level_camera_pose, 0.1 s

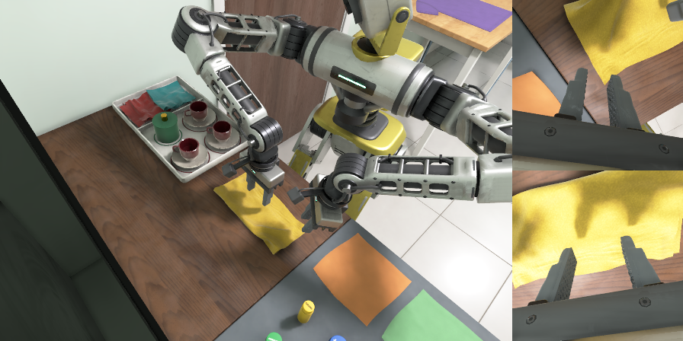R 43 705 521, 0 100 0, -64 0 77, 51. L 154 674 419, -22 97 9, 2 -9 100, 24. Base. Camera 750, 4 76 65, 100 -5 0
R511676380500600500436500577051 L539669355478597509502491600024 B500500500

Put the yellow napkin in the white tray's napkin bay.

R512677377500600500435500576054 L539667353474596513515491598021
